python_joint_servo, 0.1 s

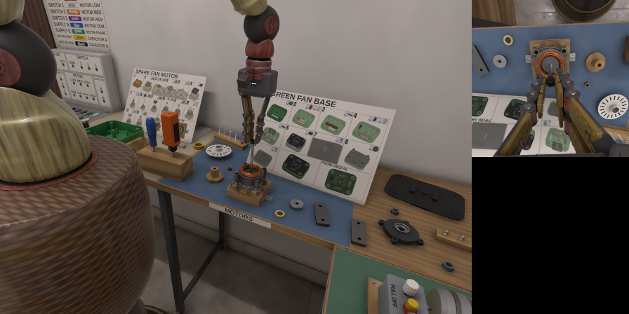R joints 43 4 36 102 1 37 -38, 383 -329 201, 0 0 -100, 11 99 0, 13. Torso joints 287. Base. Camera -242 -489 484, 83 28 -48, 33 -94 3
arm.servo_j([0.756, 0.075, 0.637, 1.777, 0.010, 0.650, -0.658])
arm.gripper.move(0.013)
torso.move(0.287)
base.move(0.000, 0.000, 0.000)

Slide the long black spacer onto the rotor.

arm.servo_j([0.756, 0.082, 0.641, 1.774, 0.010, 0.641, -0.658])
arm.gripper.move(0.008)
